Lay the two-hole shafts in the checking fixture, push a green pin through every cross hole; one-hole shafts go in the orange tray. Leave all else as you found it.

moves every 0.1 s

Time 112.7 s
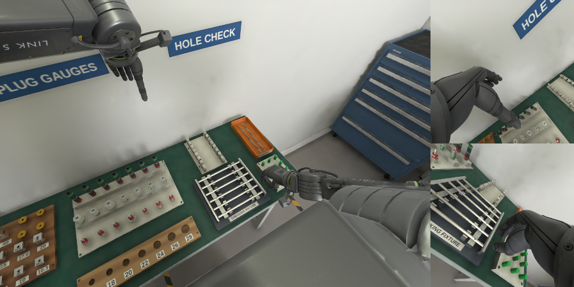C552 R549659331495600506449492586014t513526605i520553606m505553605r492534555l482533550e615573276 L452569351500600500548500412081t513510603i518411604m503410605r489410602l476412586e417514270 E471552

R548520523
R536515517
R524509511
R513505505
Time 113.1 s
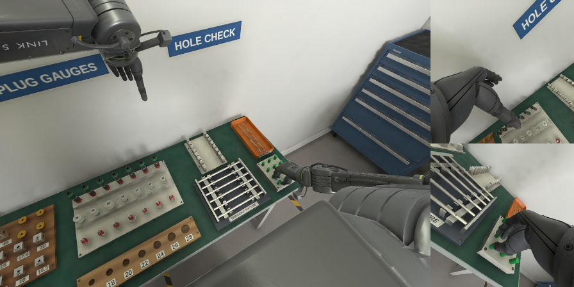C552 R562665338496600506450493586014t513526605i520553606m505553605r492534555l482533550e615572277 L452569351500600500548500412081t513510603i518411604m503410605r489410602l476412586e417514270 E471552

hold
hold
R500499499
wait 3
R499501499
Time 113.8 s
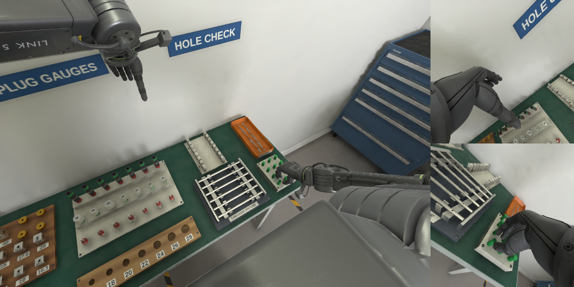C552 R564666338497600506450493587014t513526605i520553606m505553605r492534555l482533550e615572277 L452569351500600500548500412081t513510603i518411604m503410605r489410602l476412586e417514270 E471552

R499504499
R500509499
R500512499
R500511499
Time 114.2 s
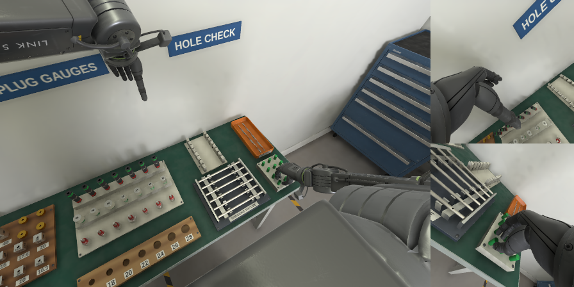C552 R564668338497600506450493587014t513526605i520553606m505553605r492534555l482533550e614574277 L452569351500600500548500412081t513510603i518411604m503410605r489410602l476412586e417514270 E471552

R499509499
hold
hold
hold
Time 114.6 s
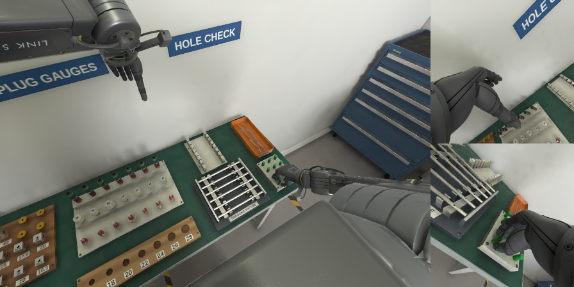C552 R564671339497600506450493587014t513526605i520553606m505553605r492534555l482533550e613576277 L452569351500600500548500412081t513510603i518411604m503410605r489410602l476412586e417514270 E471552

hold
Rt500504500i498495500m498494500
hold
hold
Ri499497499
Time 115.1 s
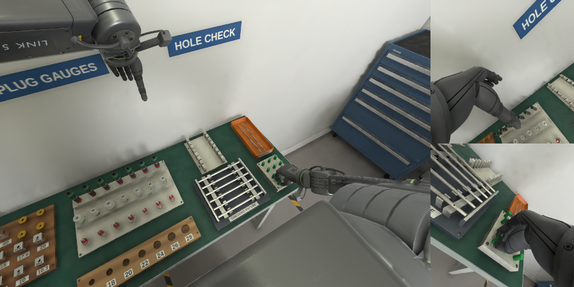C552 R564671339497600506450493587007t513528605i518550606m503547606r492534555l482533550e613576277 L452569351500600500548500412081t513510603i518411604m503410605r489410602l476412586e417514270 E471552

Rt500503499i499496498
Ri499494498
Rt500505498i499494498
Rt501506498i500494498
